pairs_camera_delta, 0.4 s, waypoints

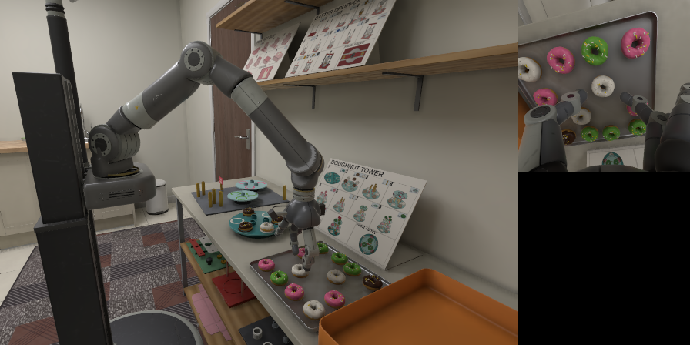R 123 240 785, 0 97 24, -25 -23 94, 57, tips 0 -41 175, 30 125 157, 0 39 178, -30 121 160. Base. Camera 1246, 0 -97 -24

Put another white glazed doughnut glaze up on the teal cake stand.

position x=-2 y=+36 z=+9 rotation rx=+0.3 ry=-0.4 rz=-0.5 grip=+1 thumb thumb_x=+0 thumb_y=+0 thumb_z=+0 index index_x=+0 index_y=+0 index_z=+0 middle middle_x=+0 middle_y=+0 middle_z=+0 ring ring_x=+0 ring_y=+5 ring_z=-4 | base forward=+0 left=+0 turn_left=+0.0
